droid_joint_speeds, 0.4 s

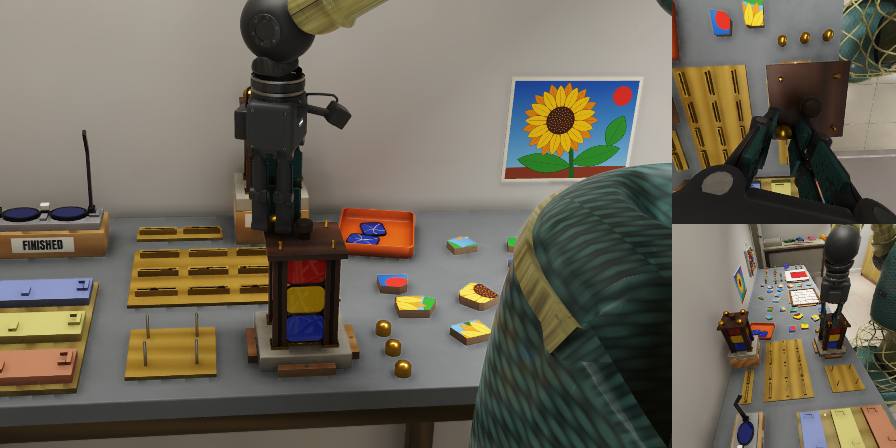R joints 146 -9 50 96 156 57 173, 586 256 976, 0 0 -100, -93 37 0, 24. Torso joints 481. Base. Camera -481 383 1426, 90 -17 -40, -17 -98 3

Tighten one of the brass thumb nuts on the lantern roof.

[-0.11, 0.13, 0.18, -0.05, -0.23, 0.18, -0.63, 0.78, 0.000, 0.000, 0.000, 0.000]
